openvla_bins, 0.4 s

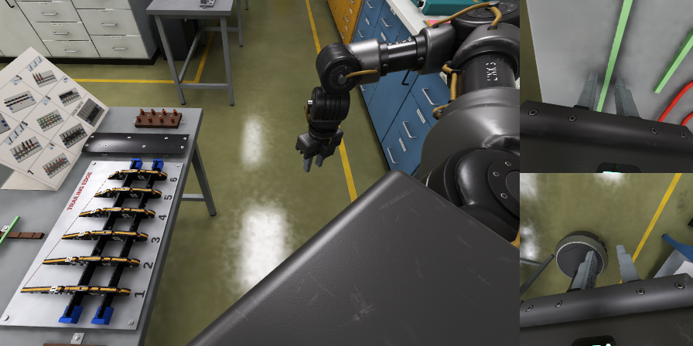R 152 -24 712, 0 62 79, 88 -37 29, 32. L -784 724 281, 0 61 79, 100 4 -3, 26. Base. Camera 1520, 0 -61 -79

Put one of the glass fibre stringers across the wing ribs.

128 128 128 128 128 128 73 128 129 128 128 128 128 1 128 128 128
